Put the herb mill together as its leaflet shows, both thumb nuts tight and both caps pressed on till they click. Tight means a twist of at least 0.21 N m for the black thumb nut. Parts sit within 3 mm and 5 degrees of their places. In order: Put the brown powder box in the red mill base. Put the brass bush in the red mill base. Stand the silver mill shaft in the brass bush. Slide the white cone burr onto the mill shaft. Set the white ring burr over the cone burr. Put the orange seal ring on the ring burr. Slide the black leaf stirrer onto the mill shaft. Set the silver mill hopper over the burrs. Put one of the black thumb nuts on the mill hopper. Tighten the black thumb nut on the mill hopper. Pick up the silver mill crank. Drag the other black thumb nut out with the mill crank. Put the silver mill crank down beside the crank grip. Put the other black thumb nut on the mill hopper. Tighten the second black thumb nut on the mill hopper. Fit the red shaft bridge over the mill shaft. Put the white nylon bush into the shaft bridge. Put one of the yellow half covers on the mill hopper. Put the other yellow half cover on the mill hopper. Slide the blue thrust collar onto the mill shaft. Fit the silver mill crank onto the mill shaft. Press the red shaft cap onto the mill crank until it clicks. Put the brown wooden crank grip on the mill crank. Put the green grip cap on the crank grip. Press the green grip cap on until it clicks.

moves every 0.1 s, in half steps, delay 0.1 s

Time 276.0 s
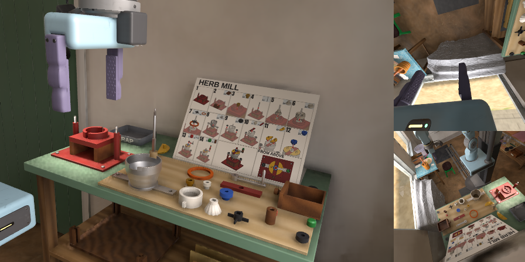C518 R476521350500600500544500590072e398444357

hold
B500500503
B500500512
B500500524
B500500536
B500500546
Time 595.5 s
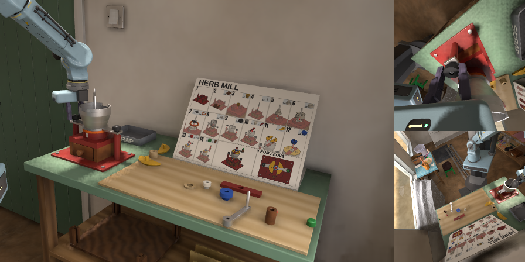C518 R407578513500600500581500559027e369481457

R502498499500514500500
R499500506498454501500
R497500512500408500500
R492500513500388500500
R487498509500384500500
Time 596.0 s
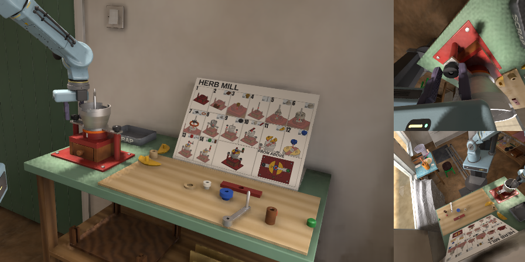C518 R407578514500600500577500564034e371481457

R486500505500384500500
R485500503500386500500
R484500499500386500500
R485500496500388500500
R487500492500386500500
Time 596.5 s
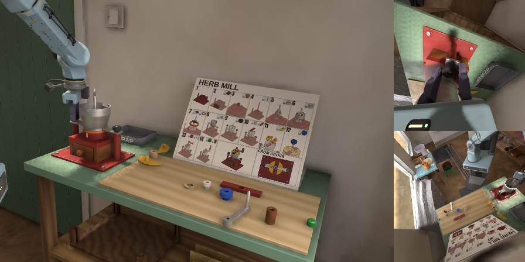C518 R403578515500600500478500598034e381477454

R487500489500386500500
R491500487500386500500
R492500486500386500500
R495500484500386500500
R500500483500388500500
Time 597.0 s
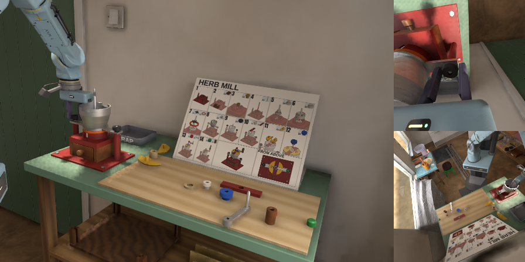C518 R400578512500600500403500526034e391475450

R505500484500386500500e534496485
R507500485500386500500
R508500487500386500500
R512500489500394500500
R508502494500434500500
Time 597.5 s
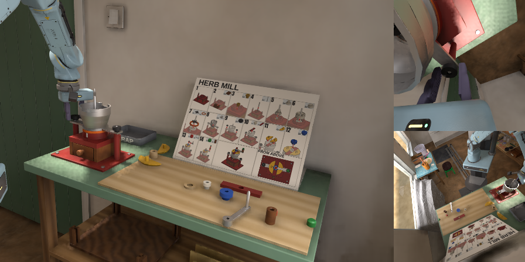C518 R401578508500600500432500426034e401474446

R503500498500478500500
R500500500
hold
R501500502500502500466
R502500503
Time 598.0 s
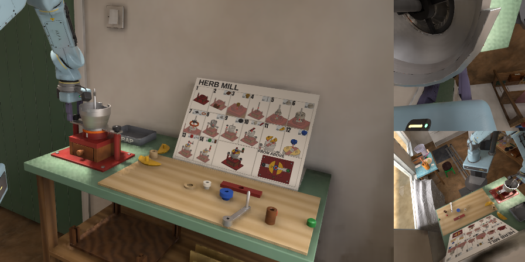C518 R402578508500600500457500410034e404474445

R502500506500508500500
R496500505498548501500
R491500509500592500500
R491500511500612500500
R494500512500614500500
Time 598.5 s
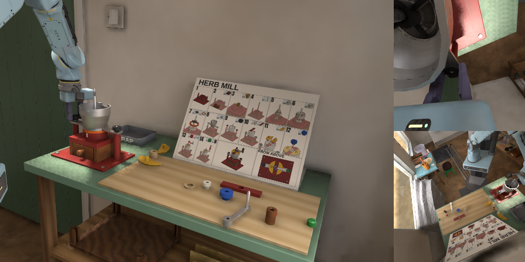C518 R402578509500600500435500424026e401474446

R497500512500614500500
R498500514500614500500
R502500513500616500500
R504500512500614500500
R505500511500614500500
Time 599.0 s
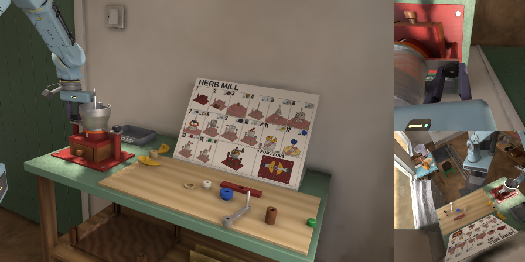C518 R401578512500600500406500533026e390475450

R509500509500614500500
R510500507500614500500
R511500505500614500500e456512514
R511500502500614500500
R512500499500614500500
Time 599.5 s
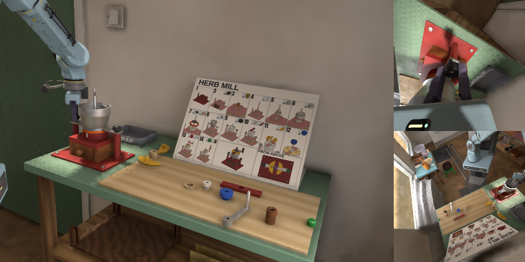C518 R404578515500600500485500599026e380477454

R512500496500614500500
R510500493500614500500
R509500491500614500500
R506500491500606500514
R504500495500566500507
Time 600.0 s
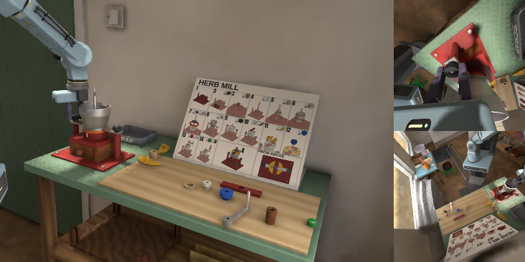C518 R407578513500600500581500559026e369481457

R503500500500514500500
R502500506500454500500
R498498511500408500500
R493498510499388498500
R487500509499384498500
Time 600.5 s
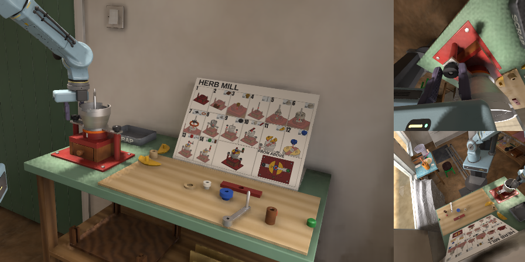C518 R407578514500600501584500555033e371481457

R486500508500386500500
R485500503498386501500
R484498499500386500500
R485500496500386500500
R487500492500388500500
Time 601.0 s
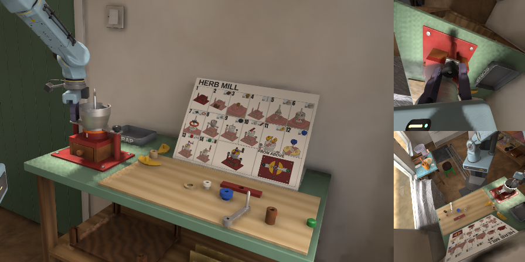C518 R403578516500600500478500598033e381478454

R487500489500386500500
R489500485500386500500
R494500485500388500500
R497500485498386501500
R499500486500386500500
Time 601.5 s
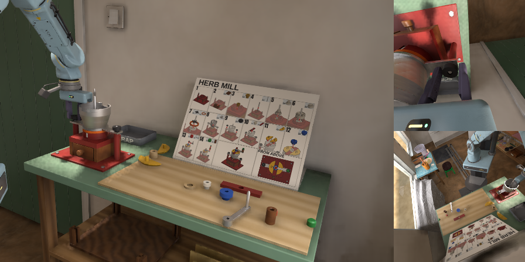C518 R400578512500600500404500527033e390475450

R503502483500386500500e534494485
R505500484500386500500
R511500487500386500500
R512500489500394500500
R508500494500434500500
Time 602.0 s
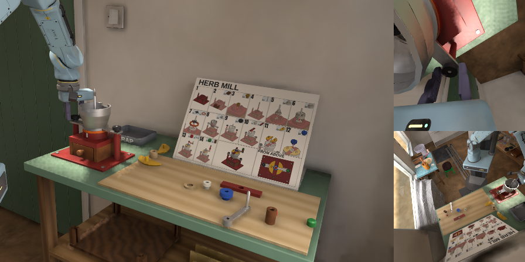C518 R401578509500600500432500427033e401474446

R503500498500478500500
hold
hold
R501500504500500500467
R500500507500508500500
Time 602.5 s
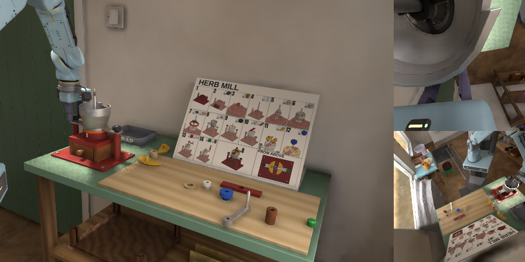C518 R402578508500600500456500410033e405474445

R496500508500550500500
R492500506500592500500
R491500509500610500500
R493500510500614500500
R495500511500614500500
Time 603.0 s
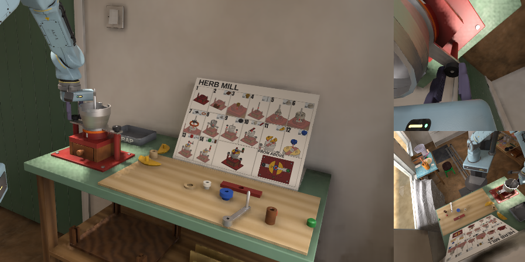C518 R401578510500600500409500458025e399474447

R497500512500614500500
R501500512500614500500
R504500512500614500500
R505500511500616500500
R507500510500614500500e456510514
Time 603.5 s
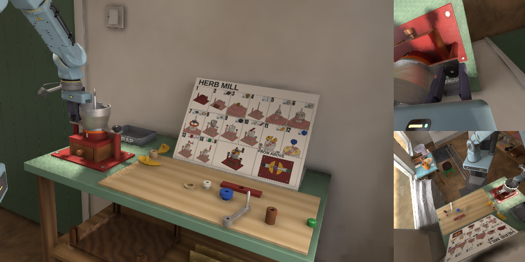C518 R402578513500600500421500561025e388475451

R507500507500614500500
R509500506500614500500
R511500502500614500500
R510500500500614500500
R510500497500614500500
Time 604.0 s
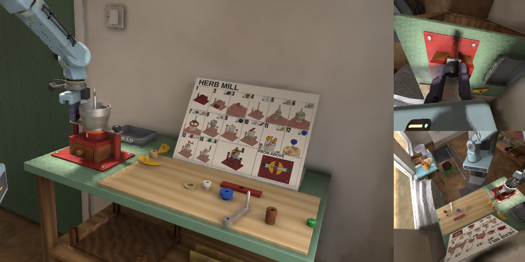C518 R405578515499600500518500598025e378478455

R509498496500614500500
R507498493499614498500
R505498494499606498515
R505498496500566500508
R504498502500514500500
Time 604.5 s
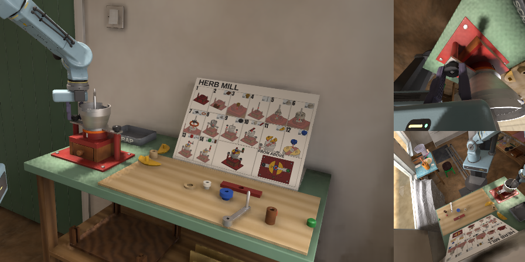C518 R407578513500600500593500537028e368482457

R501500504500454500500
R495500511500408500500
R494500512500390500500
R490500510500386500500
R485500506500384500500
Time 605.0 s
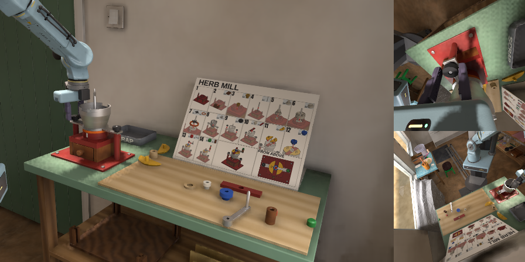C518 R406578515500600500562500579033e373480456

R482500503500386500500
R484500499500386500500
R486500495500386500500
R485500493500386500500
R487500489500388500500
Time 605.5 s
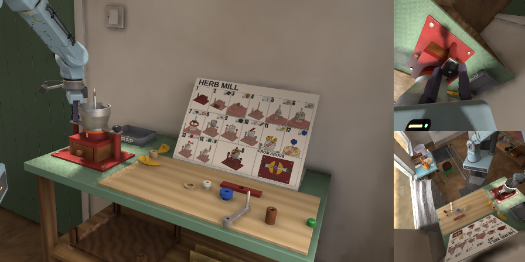C518 R402578515500600500448500585033e383477453

R491500487500386500500
R494500485500386500500e529490486
R495500484500388500500
R498500484500388500500
R505500484500386500500
